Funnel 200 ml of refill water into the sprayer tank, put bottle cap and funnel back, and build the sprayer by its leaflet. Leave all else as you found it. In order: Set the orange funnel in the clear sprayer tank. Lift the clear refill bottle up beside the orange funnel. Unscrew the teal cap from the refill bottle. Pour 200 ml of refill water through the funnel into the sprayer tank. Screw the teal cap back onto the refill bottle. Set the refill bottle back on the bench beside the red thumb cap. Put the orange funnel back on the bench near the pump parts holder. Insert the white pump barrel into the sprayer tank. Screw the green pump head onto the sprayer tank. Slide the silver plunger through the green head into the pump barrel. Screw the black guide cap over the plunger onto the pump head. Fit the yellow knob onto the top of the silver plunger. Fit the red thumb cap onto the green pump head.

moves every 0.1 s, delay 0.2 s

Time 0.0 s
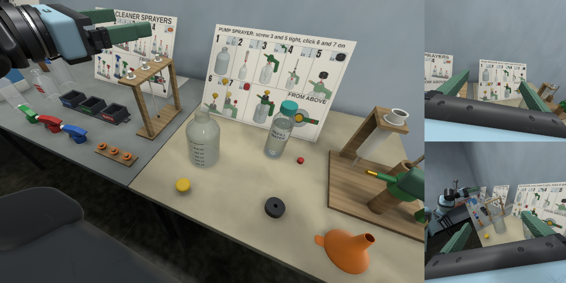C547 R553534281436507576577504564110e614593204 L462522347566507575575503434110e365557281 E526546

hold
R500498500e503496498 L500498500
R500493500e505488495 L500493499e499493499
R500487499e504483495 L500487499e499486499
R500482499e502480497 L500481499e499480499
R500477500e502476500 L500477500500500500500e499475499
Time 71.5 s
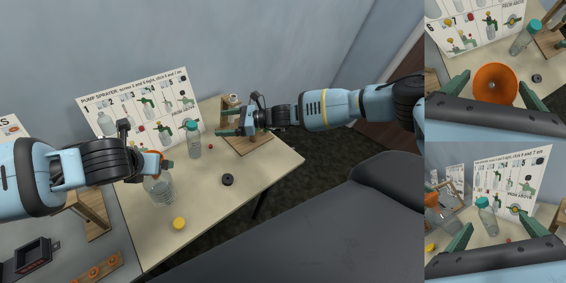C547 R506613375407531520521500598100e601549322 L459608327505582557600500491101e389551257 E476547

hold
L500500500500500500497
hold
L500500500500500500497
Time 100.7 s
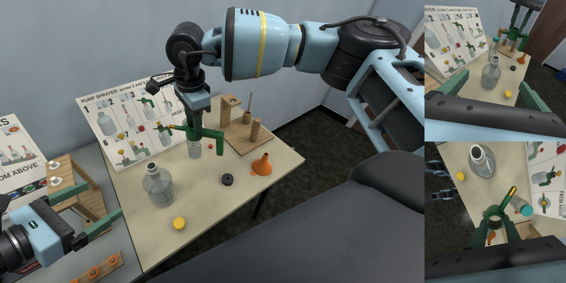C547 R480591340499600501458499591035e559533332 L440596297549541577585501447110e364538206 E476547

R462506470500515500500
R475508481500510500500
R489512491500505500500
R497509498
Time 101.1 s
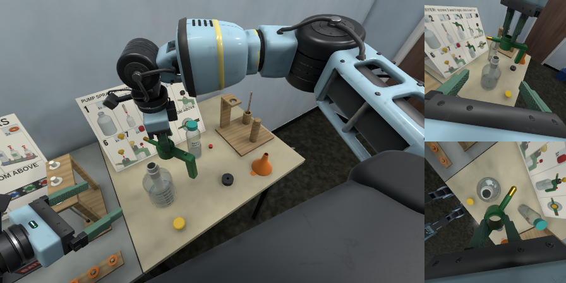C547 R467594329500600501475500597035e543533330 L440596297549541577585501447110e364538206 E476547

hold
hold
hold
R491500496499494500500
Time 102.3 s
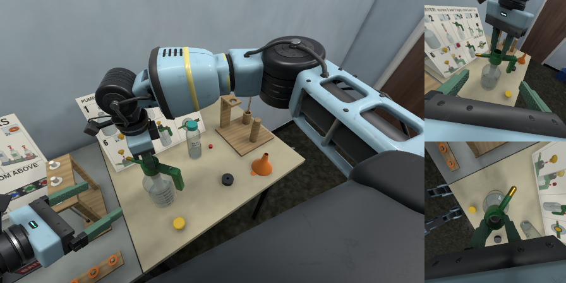C547 R457605325500600498457501590035e533540327 L440596297549541577585501447110e364538206 E476547

R500502499500523500500
R501501500500536500500
R500501500500546501500
R500501500501551501500e501495500
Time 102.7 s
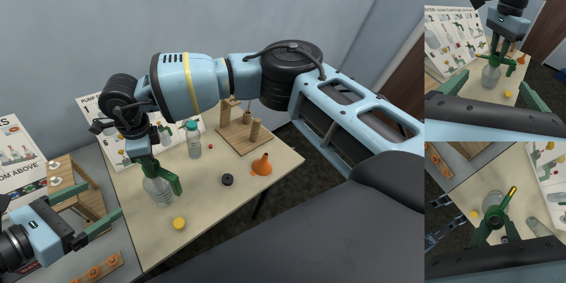C547 R457607324500600498488502599035e533541328 L440596297549541577584501447110e364538206 E476547

R499501500501551500500
R499501501501551501500
R500501501501552501500
R500501501501552501500
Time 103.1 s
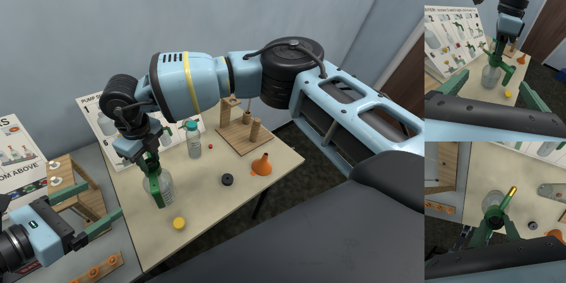C548 R457606324499600498570502572035e533539327 L440595297549541577584501446110e363538207 E476547

R500501501501551500500
R500501501501551500500e499494499
R500501501501552501500
R500501501501552500500
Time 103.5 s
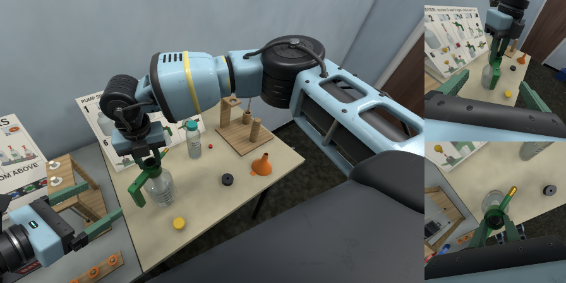C548 R457606324499600499599501511035e533537327 L440595297549541577584501446110e363538207 E476547

R499501501501551500500
R499501501501551501500
R500501501501550501500
R500501501501543500500
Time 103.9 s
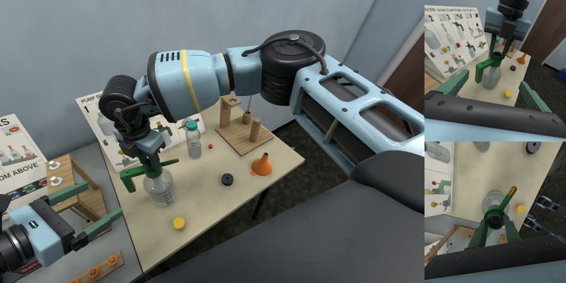C548 R457606324500600499578500437035e532536326 L440595297549541577584501446110e363538207 E476547

R499502500501533500513
R499502500501518500500
R500501500501506500500
hold
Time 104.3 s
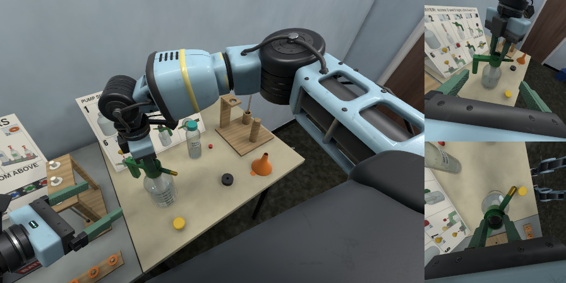C548 R457607324500600500539500408048e532536326 L440595297549541577584501446110e363538207 E476547

R500499500501497500500
R500499500500486500500
R500498500500473500500e501498500
R500498500500461500500
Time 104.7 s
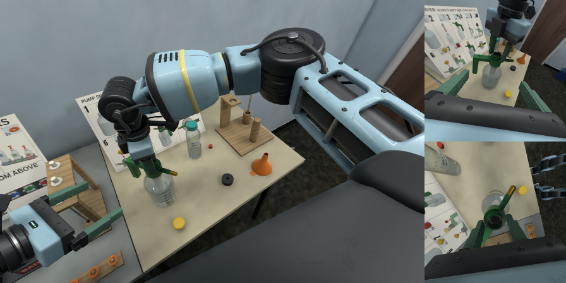C548 R457607324500600501546500411048e532536326 L440595297549541577584501446110e363537207 E476547

R500498500499452499500
R500500500499448499500
R500500501500447499500
R500500500500448499500
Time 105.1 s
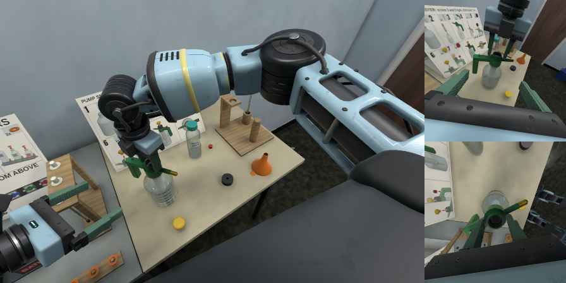C548 R457606324500600500592500461048e532537326 L440595297549541577584501446110e363538207 E476547

R500500500500448499500
R500500500500447500500
R500500500500447500500
R500500500500448499500
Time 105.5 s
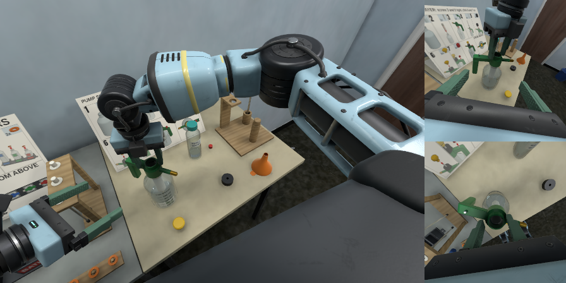C548 R457606325500600500592500539048e533538327 L440595297549541577584501446110e363538207 E476547

R500500500500448499500e500499500
R500500500500447500500
R500500500500447500500
R500500500500448499500
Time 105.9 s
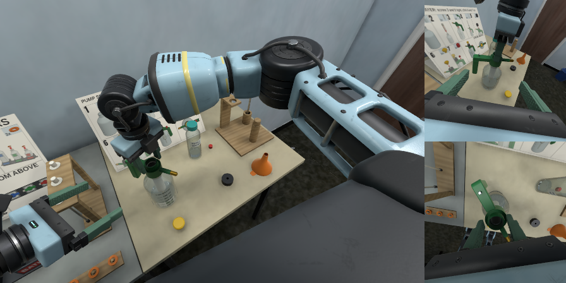C548 R457606324500600500535500594048e533539327 L440595297549541577584501446110e363538207 E476547

R500500500500448499500
R500500500500447499500
R500500500500447499500
R500500500499448500500
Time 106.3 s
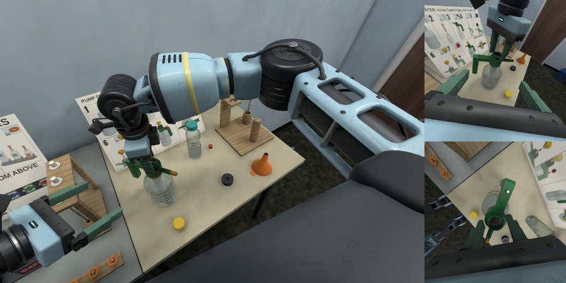C548 R457606324500600500457500590048e533540327 L440595297549541577584501446110e363537207 E476547

R500500500499448500500
R500500500500448499500
R500500500501447499500e499498500
R500500500500447500500
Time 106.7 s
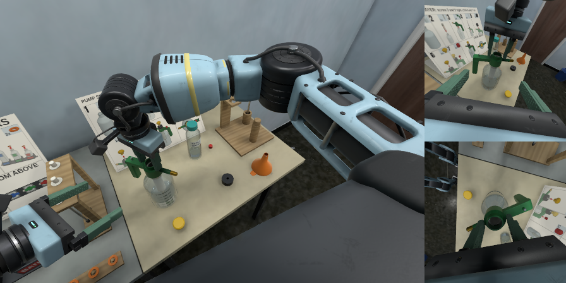C548 R457606324500600499405500532048e533541327 L440595297549541577584501446110e363537207 E476547

R500500500500448500500
R500500500500448499500
R500500500500447499500
R500500500500447499500
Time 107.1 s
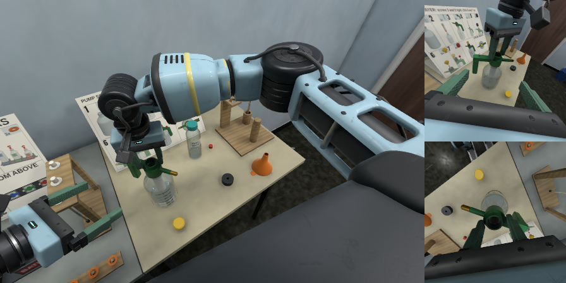C547 R458606325500600500411500454048e534541328 L440595298549541577584501446110e363538208 E476547

R500500500500449499500
R500501500500457499500
R500502500500467500500
R500502500500481500500
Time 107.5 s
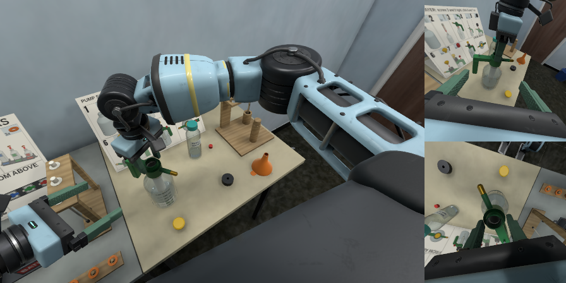C547 R457606326500600500467500406048e533542328 L440595298549541577584501446110e363538208 E476547

hold
hold
hold
hold
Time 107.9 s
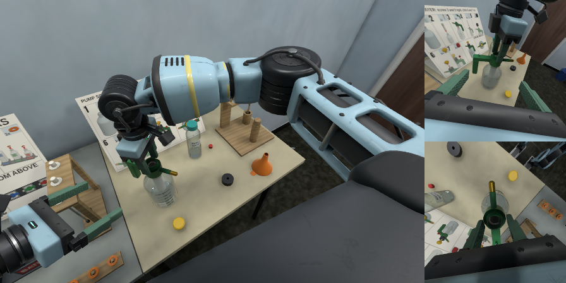C547 R457606325500600500483500401048e534543328 L440595298549541577584501446110e363538208 E476547

hold
hold
hold
hold
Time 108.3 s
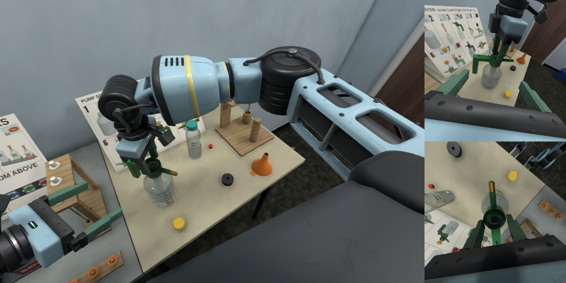C547 R457606326500600500483500402048e534543328 L440595298549541577584501446110e363538208 E476547

hold
hold
hold
hold
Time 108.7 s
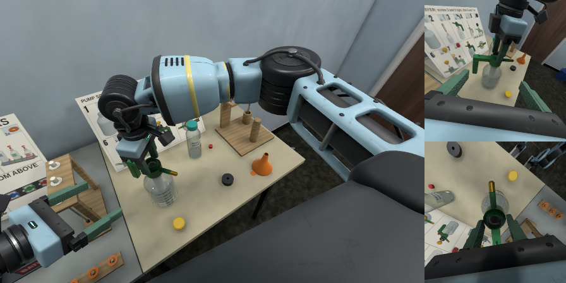C547 R457606326500600500483500402048e534543328 L440595298549541577584501446110e363538208 E476547

hold
hold
hold
hold
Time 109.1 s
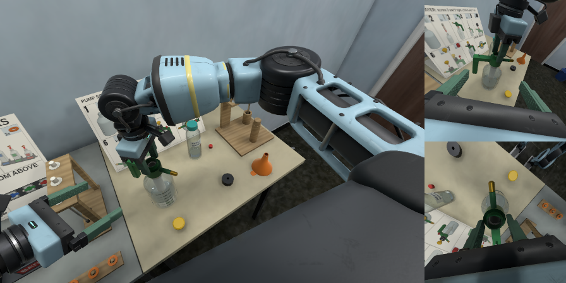C547 R457606326500600500483500402048e534543328 L440595298549541577584501446110e363538208 E476547

hold
hold
hold
hold
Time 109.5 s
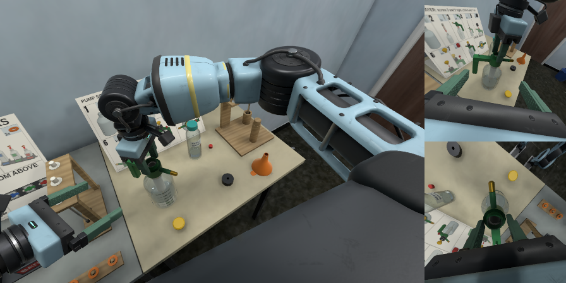C547 R457606326500600500483500402048e534543328 L440595298549541577584501446110e363538208 E476547

hold
hold
hold
hold
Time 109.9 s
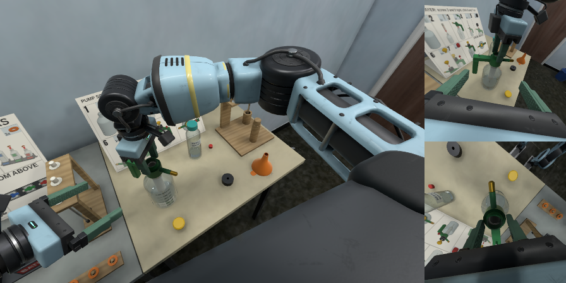C547 R457606326500600500483500402048e534543328 L440595298549541577584501446110e363538208 E476547

hold
hold
hold
hold
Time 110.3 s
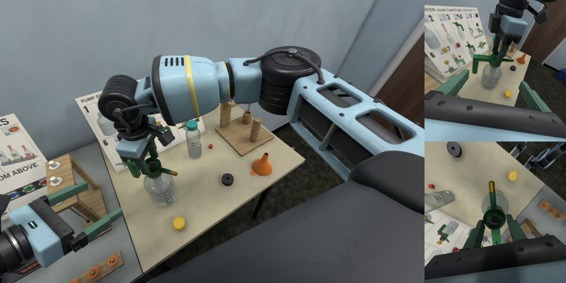C547 R457606326500600500483500402048e534543328 L440595298549541577584501446110e363538208 E476547

hold
hold
hold
hold
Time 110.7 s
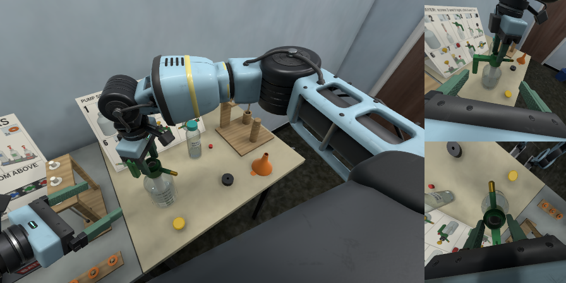C547 R457606326500600500483500402048e534543328 L440595298549541577584501446110e363538208 E476547

hold
hold
hold
hold
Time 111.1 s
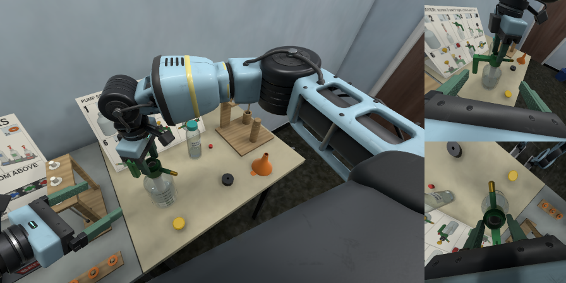C547 R457606326500600500483500402048e534543328 L440595298549541577584501446110e363538208 E476547

hold
hold
hold
hold
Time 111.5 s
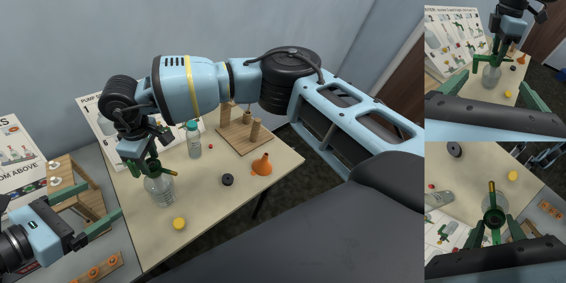C547 R457606326500600500483500402048e534543328 L440595298549541577584501446110e363538208 E476547

hold
hold
hold
hold
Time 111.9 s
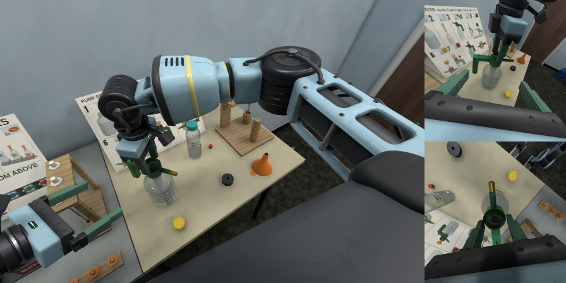C547 R457606326500600500483500402048e534543328 L440595298549541577584501446110e363538208 E476547

hold
hold
R500500501
R501500502500500500460
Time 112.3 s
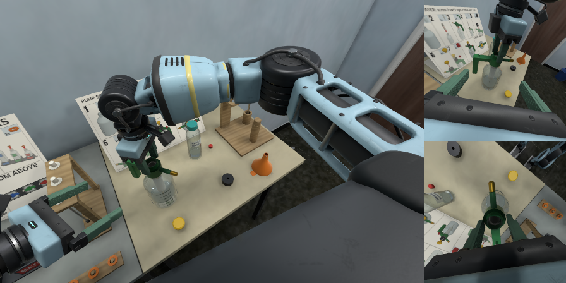C547 R457606326500600500483500402048e534543328 L440595298549541577584501446110e363538208 E476547

R501500501500500500460
R500500500500500500460
R500500500500500500490
R500500500500502500490
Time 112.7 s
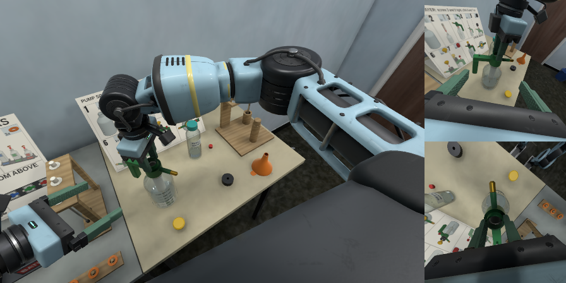C547 R458606326500600500483500402035e534543328 L440595298549541577584501446110e363538208 E476547

R500500500499511500490
R500501500499523500500e500497499
R500501500500537501500
R500501500500547501500
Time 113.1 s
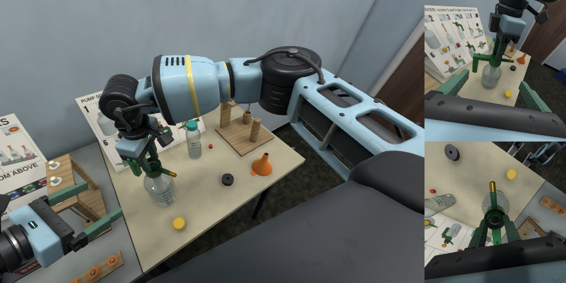C547 R458606326500600500465500406035e534542328 L440595298549541577584501446110e363537208 E476547

R500502499499551501500
R500502499499552501500
R500502499500553501500
R500502499500553502500
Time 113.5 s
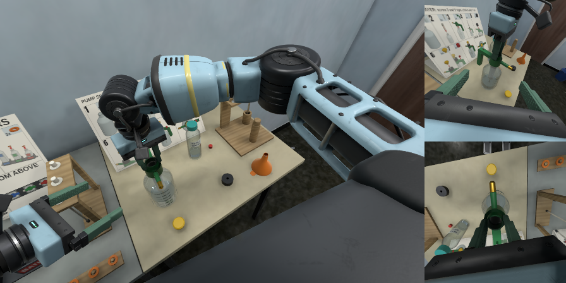C548 R457607325501600500410501456035e533542327 L440595297549541577584501446110e363538207 E476547

R500502500500553502500e502498501
R499502500500553502500
R499502500501552502500
R499502500501552502500
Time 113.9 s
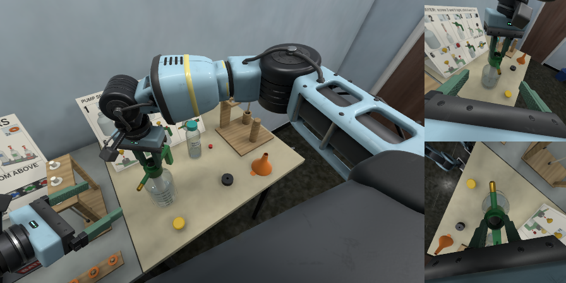C548 R458607325501600499406501535035e533541327 L440595297549541577584501446110e363538207 E476547

R499502501501553502500
R499503501501553501500
R499503501502553501500e500496500
R499502501502553501500
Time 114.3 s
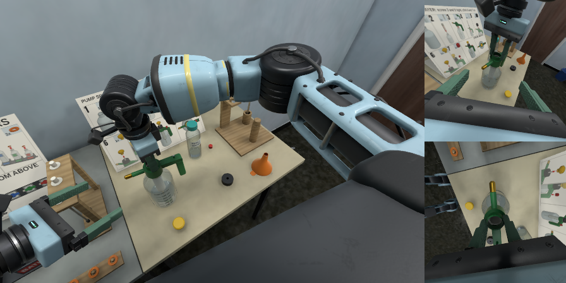C548 R457607325501600498460502592035e533541327 L440595297549541577584501446110e363538207 E476547

R500503501502553501500
R500503501502553501500
R500503502502552500500
R500503502502552500500
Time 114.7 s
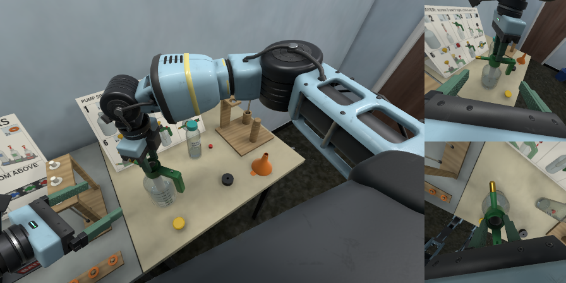C547 R457607325500600498538502592035e533541328 L440596297549541577585501447110e364538206 E476547

R500503501502553500500
R501503501502553499500e498495499
R501503502501553499500
R501503501501553499500
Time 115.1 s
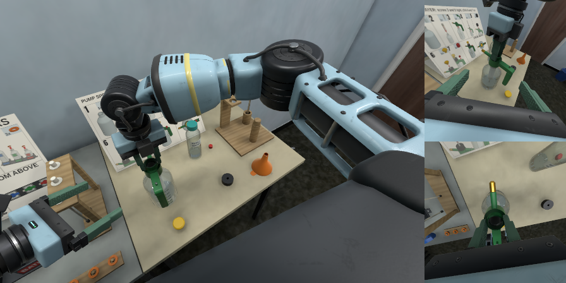C547 R457608325499600498593502536035e533540328 L440596297549541577585501447110e364538206 E476547

R501502501501552499500
R501502501501552499500
R501502501500553499500
R501502500500552499500
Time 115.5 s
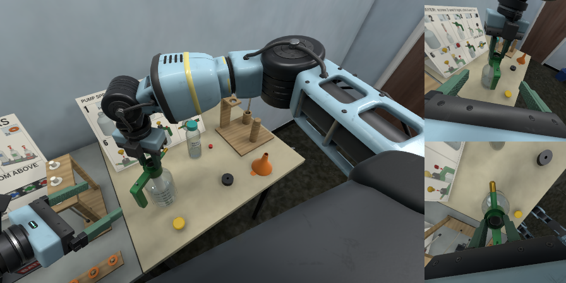C547 R457608325499600499591501458035e533539327 L440596297549541577585501447110e364538206 E476547

R501502500500544499500e496494498
R501502500500533499513
R501502500500519499500
hold
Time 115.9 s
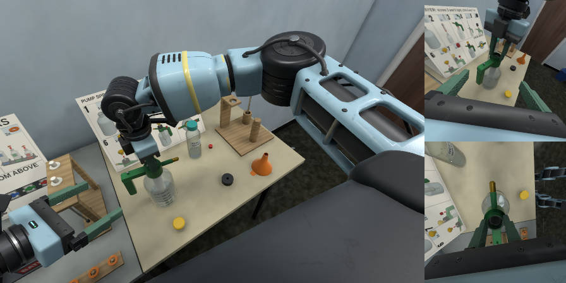C547 R457609325500600500543500410047e533537327 L440596297549541577585501447110e364538206 E476547

hold
R500499500500497500500
R499499500500487500500
R500498500500474500500
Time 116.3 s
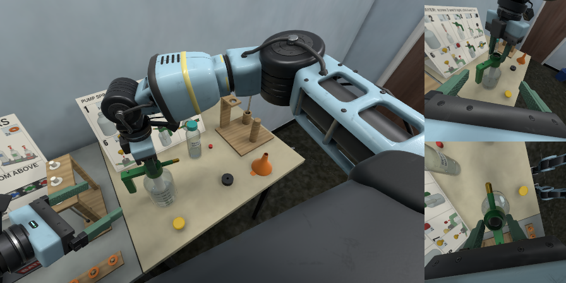C548 R458608325500600500541500409048e533536326 L440595297549541577584501446110e363537207 E476547

R500498500500461499500
R500499500500453499500
R500500500500450499500
R500500500500449499500
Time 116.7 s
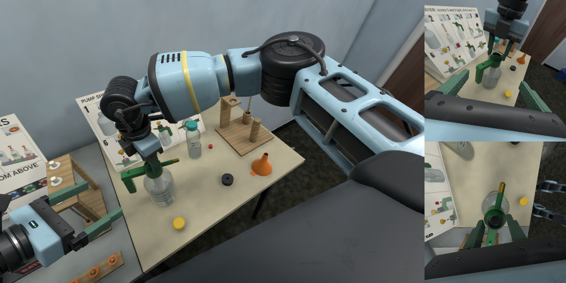C548 R457607325500600500588500452048e533537326 L440595297549541577584501446110e363538207 E476547

R500500500500449499500
R500500500499449500500
R500500500499449500500
R500500500500449499500
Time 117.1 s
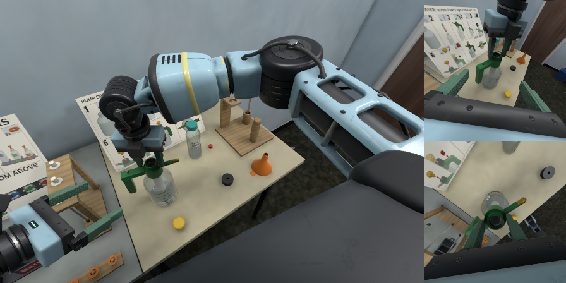C548 R457607325500600499598500518048e533539327 L440595297549541577584501446110e363538207 E476547

R500500500501449499500
R500500500500449500500
R500500500499450500500
R500500500500450500500
